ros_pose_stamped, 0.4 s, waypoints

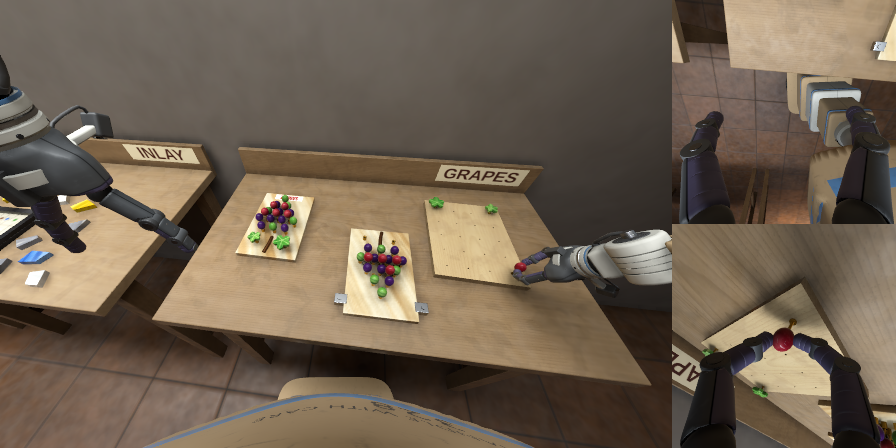R 390 -478 60, 46 -1 -89, -61 72 -32, 19, tips 0 -19 146, 0 17 146. L 274 269 321, 0 0 -100, 0 -100 0, 126, tips 0 75 146, 0 -74 147. Base. Camera 96 -2 558, 67 0 -75, -1 -100 0
right_pose: {position: {x: 0.3896, y: -0.4781, z: 0.0602}, orientation: {x: -0.360, y: 0.903, z: -0.093, w: 0.215}}
right_gripper: {position: 0.0187}
right_thumb: {thumb_x: 0.0000, thumb_y: -0.0187, thumb_z: 0.1459}
right_index: {index_x: 0.0000, index_y: 0.0166, index_z: 0.1463}
left_pose: {position: {x: 0.2743, y: 0.2691, z: 0.3207}, orientation: {x: -1.000, y: 0.000, z: 0.001, w: 0.001}}
left_gripper: {position: 0.1261}
left_thumb: {thumb_x: 0.0000, thumb_y: 0.0746, thumb_z: 0.1460}
left_index: {index_x: 0.0000, index_y: -0.0740, index_z: 0.1466}
base: {forward: 0.0000, left: 0.0000, turn_left: 0.000}

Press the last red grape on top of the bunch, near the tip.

right_pose: {position: {x: 0.3895, y: -0.4765, z: 0.0967}, orientation: {x: -0.360, y: 0.903, z: -0.093, w: 0.215}}
right_gripper: {position: 0.0037}
right_thumb: {thumb_x: 0.0000, thumb_y: -0.0049, thumb_z: 0.1411}
right_index: {index_x: 0.0000, index_y: -0.0021, index_z: 0.1386}
left_pose: {position: {x: 0.2741, y: 0.2691, z: 0.3208}, orientation: {x: -1.000, y: 0.000, z: 0.000, w: 0.000}}
base: {forward: 0.0000, left: 0.0004, turn_left: 0.001}
